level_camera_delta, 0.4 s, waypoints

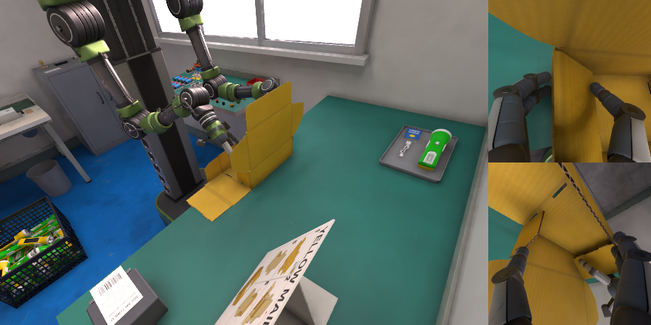R -88 508 679, 44 89 9, -19 0 98, 126, tips 0 -74 146, 12 72 147, -12 72 147. L 82 555 765, 32 75 -58, -77 -16 -62, 58, tips 0 40 146, 12 -36 147, -12 -35 146. Base. Camera 602, -8 63 77, 99 12 0

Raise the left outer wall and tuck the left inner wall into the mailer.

R499511500503499502488t500504502i500500500m500494502 L499518508516480484494t500501500i500508500m500507500 B500500500
